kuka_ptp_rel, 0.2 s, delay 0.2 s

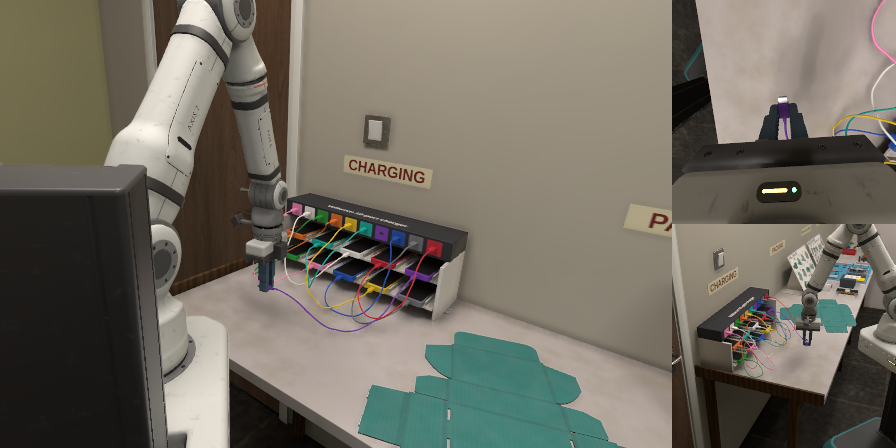R joints 35 27 132 1 21 -89, 374 -219 97, 0 0 -100, 81 -59 0, 14. Torso joints 594. Base. Camera -480 -135 537, 91 -26 -31, -25 -97 7

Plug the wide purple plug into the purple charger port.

PTP_REL {A1 4.20, A2 -1.15, A3 -6.01, A4 0.22, A5 7.13, A6 14.19}
GRIP(0.0)
